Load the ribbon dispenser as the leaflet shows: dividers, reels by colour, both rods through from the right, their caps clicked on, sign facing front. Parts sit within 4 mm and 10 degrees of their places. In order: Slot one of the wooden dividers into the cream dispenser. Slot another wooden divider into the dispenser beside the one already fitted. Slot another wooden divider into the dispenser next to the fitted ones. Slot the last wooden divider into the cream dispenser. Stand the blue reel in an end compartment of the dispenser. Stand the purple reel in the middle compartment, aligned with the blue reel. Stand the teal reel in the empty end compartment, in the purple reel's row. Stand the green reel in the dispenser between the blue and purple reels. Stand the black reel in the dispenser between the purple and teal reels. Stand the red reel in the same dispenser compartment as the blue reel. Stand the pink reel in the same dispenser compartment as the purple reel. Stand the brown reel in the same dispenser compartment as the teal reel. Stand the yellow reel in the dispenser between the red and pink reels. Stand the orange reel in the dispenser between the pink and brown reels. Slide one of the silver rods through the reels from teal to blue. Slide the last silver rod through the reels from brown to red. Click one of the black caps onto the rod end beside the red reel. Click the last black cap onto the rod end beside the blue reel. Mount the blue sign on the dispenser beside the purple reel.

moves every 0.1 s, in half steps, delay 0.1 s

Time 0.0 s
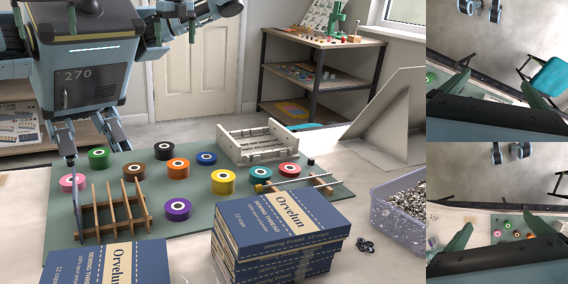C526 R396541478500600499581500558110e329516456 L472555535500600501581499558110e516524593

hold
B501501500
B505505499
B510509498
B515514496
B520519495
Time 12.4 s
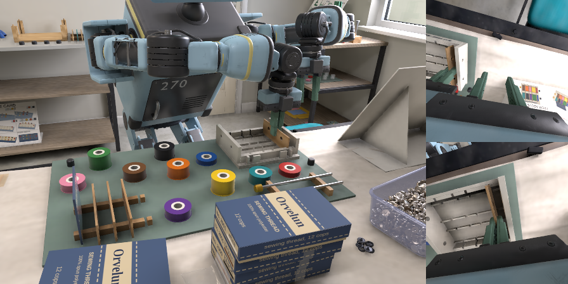C526 R548606475500600500594500534004e476546447 L575588499506599485594499534040e615544570

hold
R500500500
R500498500
R500488500
R499472499
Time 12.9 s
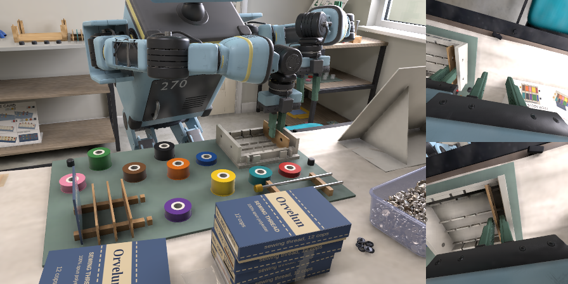C526 R548605474500600500594500534013e476546447 L575588499506599485594499534040e615544570

R496450496
R490438490500500500509
R473450476
R455472458
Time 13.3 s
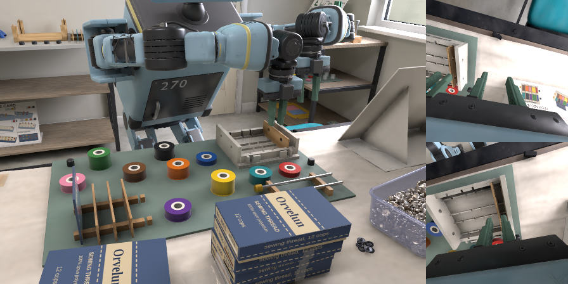C526 R546595473501600500594500534022e475541446 L575588499506599485594500534040e615544570

R436490439
R423496430e415496452
R416500425e411496456
R416502425e404500461
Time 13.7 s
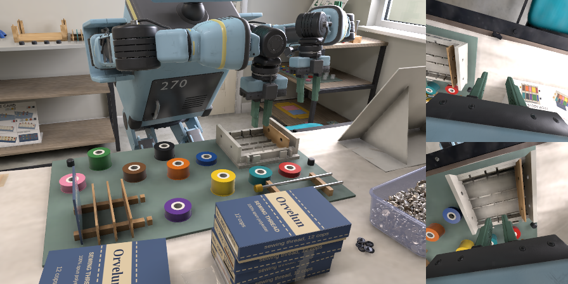C526 R532593459501600500594499534022e461539437 L575588499506599485594500534040e615544570

R418502424
R416500422
R415500424
R416500425
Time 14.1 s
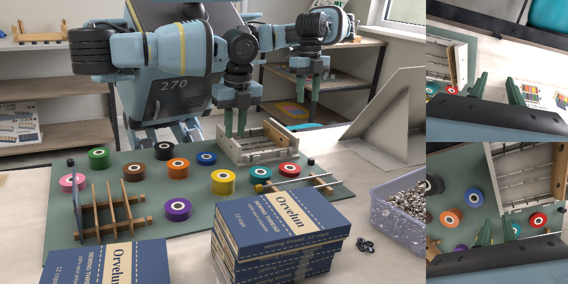C526 R514593443501600500594499534022e440540430 L575588499506599485594500534040e615544570

R416502425e414506493
R416502425499500501500e417502499
R418500424e419506502
R418500424e425510504
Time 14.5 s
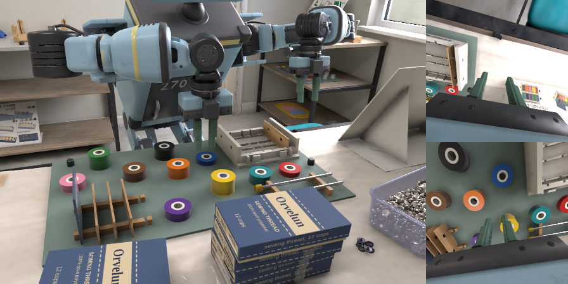C526 R494593424501600500594499535022e417543428 L575588499506599485594500534040e615544570

R416500422e429508509
R416502425e435508512
R416502425e441508511
R416500425
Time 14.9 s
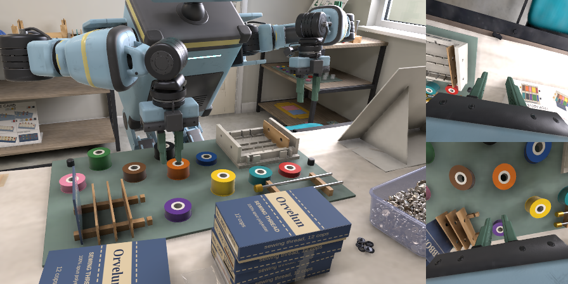C526 R476593408501600500594499535022e402544430 L575588499506599485594500534040e615544570

R421500430
R429502435
R448510451
R466520469
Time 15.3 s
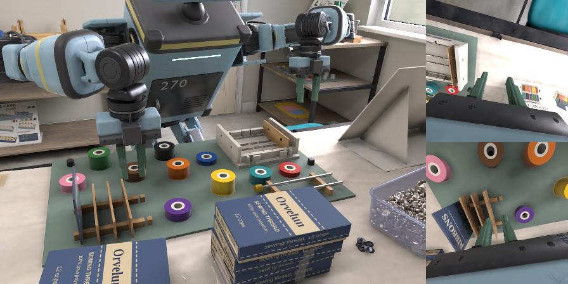C526 R461594394501600500594499534022e394547432 L575588499506599485594500534040e615544570

R484528487
R496528496
R500518500
hold
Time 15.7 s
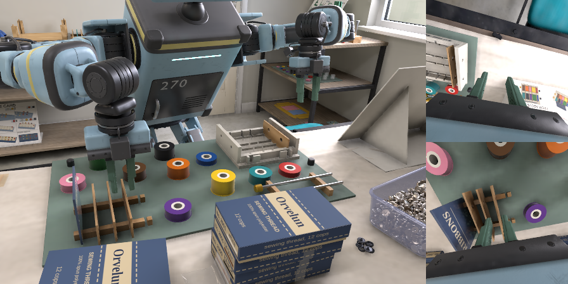C526 R459599392500600500594500534022e393549432 L575588499506599485594499534040e615544570

R500500500
hold
R500502500
R501508499
R503516500
R504530499
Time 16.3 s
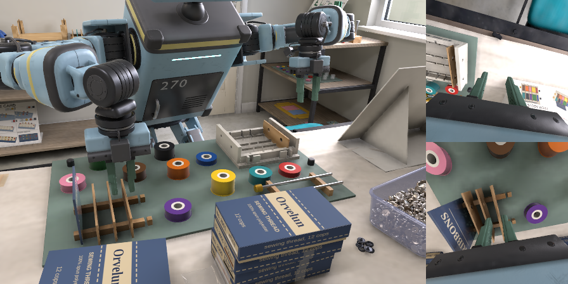C526 R459600392500600499594500534022e393549432 L575588499506599485594499534040e615544570

R504538499
R503532500e501506499
R503522500500500500478e500502500
Re500502500
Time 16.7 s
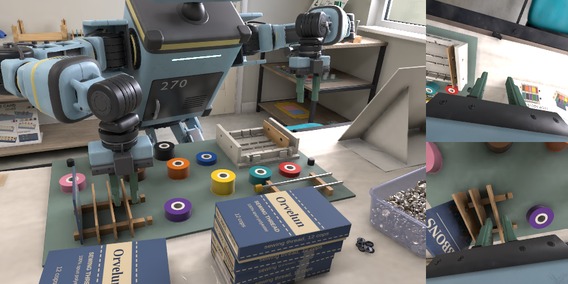C526 R460607392500600500594500534022e394552432 L575588499506599485594499534040e615544569

R500504500
hold
hold
R500502500
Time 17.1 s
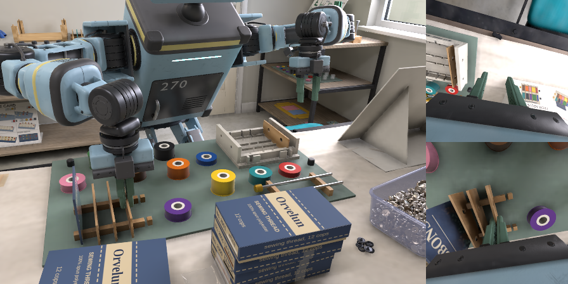C526 R460608392500600499594500534003e394552432 L575588499506599485594499534040e615544569

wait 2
R500488500
R500472500
R503446503
R507430507
R524436521
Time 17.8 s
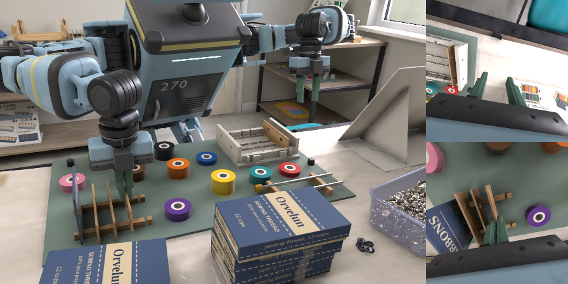C526 R460602392500600499594500534003e394550432 L575588499506599485594499534040e615544569

R541456538500500500500
R561476558e527480496
R572492572499500499500e534484491
R579496579e541488490
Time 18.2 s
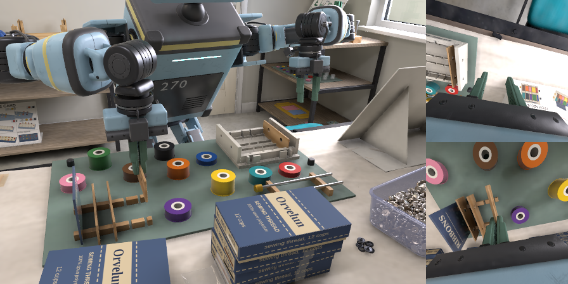C526 R470592402500600499594500534003e400544431 L575588499506599485594499534040e615544569

R581498580499500499500e551490489
R581496580e559490489
R579496579e565486491
R579496579499500499500
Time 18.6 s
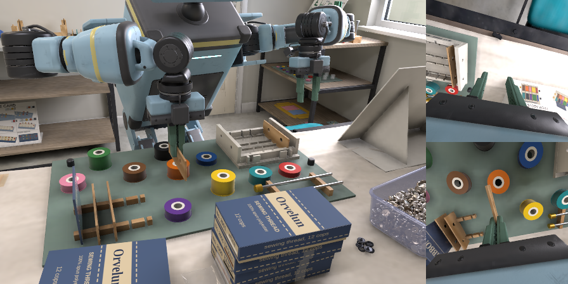C526 R487591420501600497594500534003e412542428 L575588499506599485594499534040e615544569

R581496580
R581496580
R579496579
R578496580499500499500e588486511
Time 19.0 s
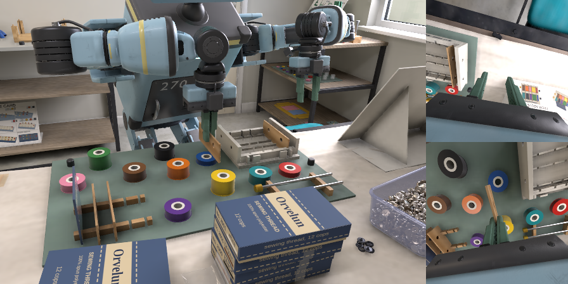C526 R505590437501600496594500534003e430539429 L575588499506599485594499534040e615544569

R579496582e592482518
R581496580e592484524
R579496579
R577498576499500499500
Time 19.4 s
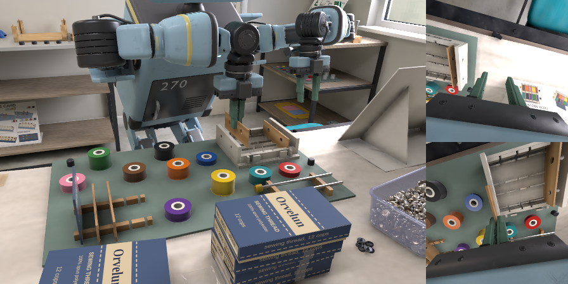C526 R522590455501600496594500534003e450536434 L575588499506599485594499534040e615544569

R572498572
R558504558
R541514541
R521530521499500499500
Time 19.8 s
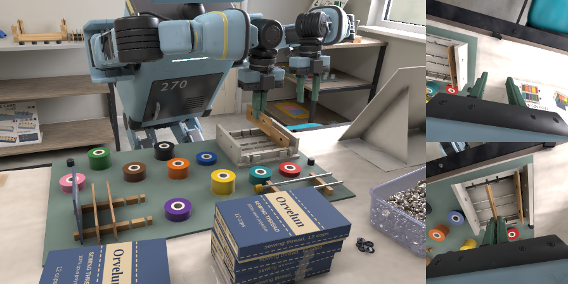C526 R535590469501600495594500534003e465536441 L575588499506599485594499534040e615544569

R509544508
R501540501
R500528500
R500512500
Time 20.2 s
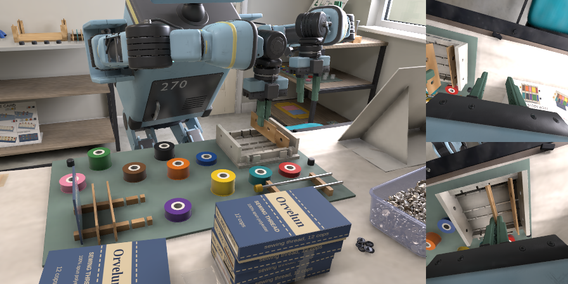C526 R537598471502600494594500534003e467540441 L575588499506599485594499534040e615544569

hold
hold
R500506500
R497512500
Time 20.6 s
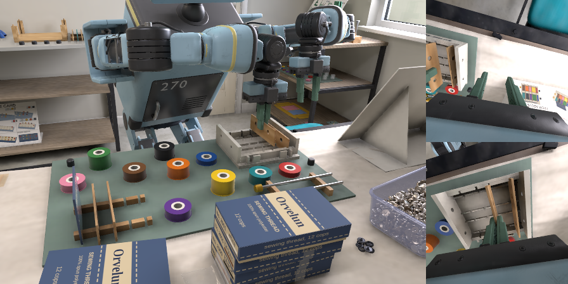C526 R537599471502600494594500534003e467541441 L575588499506599485594499534040e615544569

R496510499500498500500
R493506499
R494506500500500500500
R497506503501500501500e501498501
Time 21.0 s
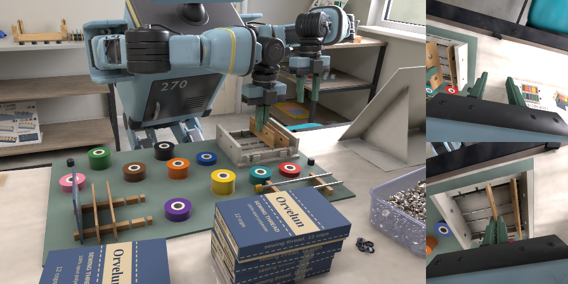C526 R537601471503600495594499534003e466542440 L575588499506599485594499534040e615544569

R499506501506498503500e500500500
R500506500507498504500
R504504501506500503500
R506504503 L500500500
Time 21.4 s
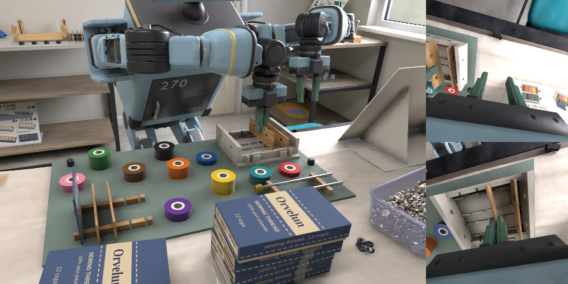C526 R537601471501600498594500534003e467542440 L574588499506599485594499534040e615544570

R503506500
R499504499
hold
hold
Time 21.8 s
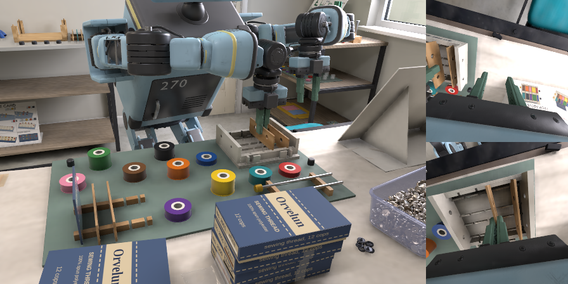C526 R537602471501600499594500535003e466543440 L575588499506599485594499534040e615544570

R500500500
hold
R500502500
R500506500501500501500
R500512500
R500516500
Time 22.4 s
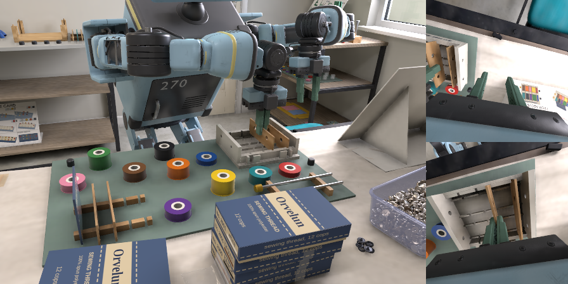C526 R537604471500600500594500535003e467544440 L575588499506599485594499534040e615544570

R500516500500500500510
R500510500
hold
hold
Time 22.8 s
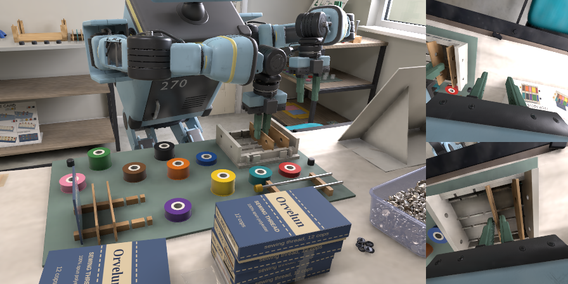C526 R537606471500600500594500535013e467545440 L575588499506599485594499534040e615544570

R500498500
R501488499
R500474497
R496458496
R487450490501500499509
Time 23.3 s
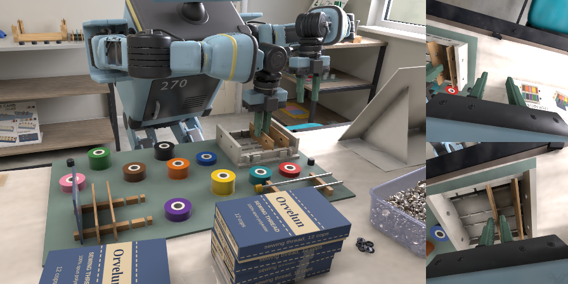C526 R537602471500600500594500535013e466542440 L575588499506599485594499534040e615544570

R472464475
R457482458
R439494442
R426500432
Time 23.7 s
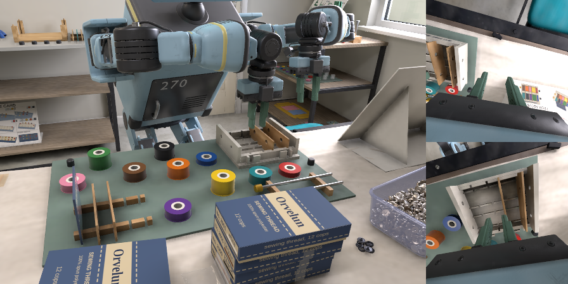C526 R530595464501600500594499535022e455541435 L575588499506599485594500534040e615544570

R422502428e412502469
R422502425e414500476
R423500427499500501500e414500482
R422502428e414504488
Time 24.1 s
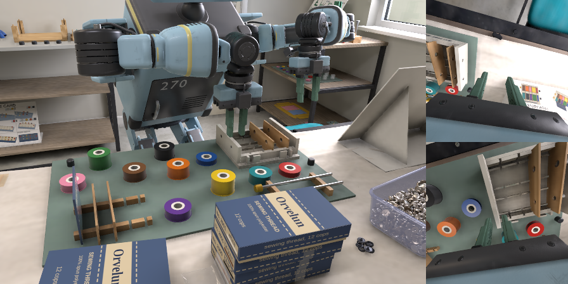C526 R513596448501600500594499535022e436541429 L575588499506599485594500534040e615544570

R421502427
R422502425
R423500427
R422500428
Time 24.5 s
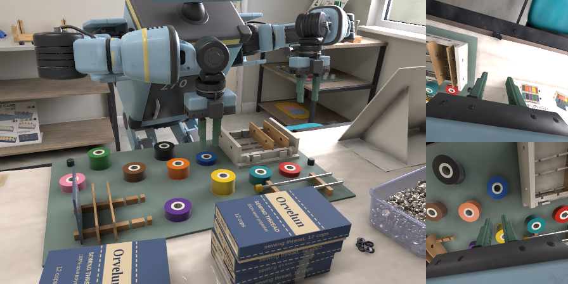C526 R499596434501600500594499535022e421543428 L574588499506599485594500534040e615544570

R421502427e431504507
R422502425
R423500427
R422500428
